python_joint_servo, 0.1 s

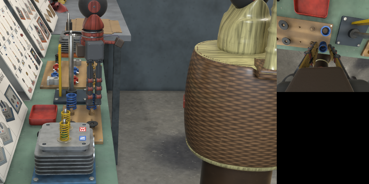R joints -17 16 37 103 0 23 -6, 484 141 52, 0 0 -100, 39 -92 0, 41. Torso joints 251. Camera 225 1397 534, 9 -94 -34, -99 -11 5
arm.servo_j([-0.300, 0.287, 0.651, 1.796, 0.003, 0.401, -0.101])
arm.gripper.move(0.041)
torso.move(0.251)

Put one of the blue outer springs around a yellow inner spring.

arm.servo_j([-0.299, 0.289, 0.651, 1.795, 0.002, 0.402, -0.099])
arm.gripper.move(0.027)
